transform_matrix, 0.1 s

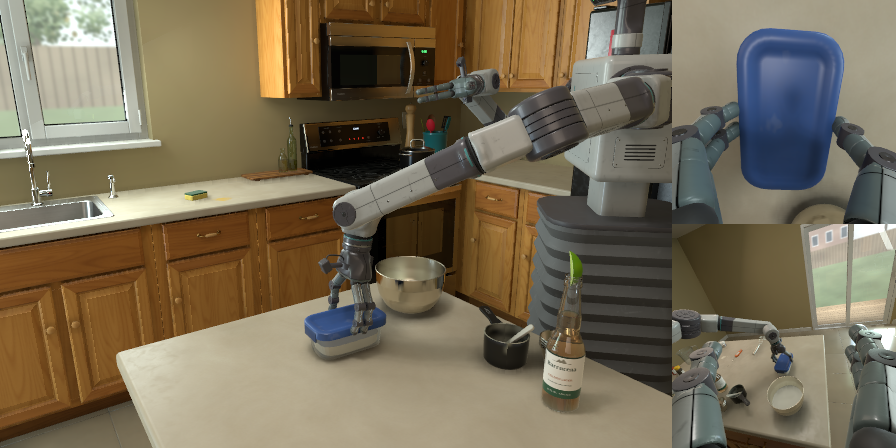R 422 -38 517, 50 86 -8, 85 -50 -17, 126, tips 0 -75 146, 12 74 147, -12 74 147. L 597 461 72, 13 9 -99, 67 -74 2, 92, tips 0 58 146, 12 -51 147, -12 -51 147. Camera 394 1434 553, 21 -94 -27, -98 -22 -2
right matrix: 0.187 0.848 0.497 0.422 -0.016 -0.503 0.864 -0.038 0.982 -0.170 -0.081 0.517; gripper: 0.126; thumb: 0.000 -0.075 0.146; index: 0.012 0.074 0.147; middle: -0.012 0.074 0.147
left matrix: 0.726 0.675 0.133 0.597 0.669 -0.738 0.092 0.461 0.160 0.022 -0.987 0.072; gripper: 0.092; thumb: 0.000 0.058 0.146; index: 0.012 -0.051 0.147; middle: -0.012 -0.051 0.147

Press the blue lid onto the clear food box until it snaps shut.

right matrix: 0.186 0.848 0.497 0.422 -0.017 -0.503 0.864 -0.038 0.982 -0.169 -0.080 0.517
left matrix: 0.726 0.675 0.135 0.596 0.669 -0.738 0.092 0.461 0.162 0.024 -0.987 0.065; gripper: 0.077; thumb: 0.000 0.035 0.146; index: 0.012 -0.033 0.146; middle: -0.012 -0.034 0.147
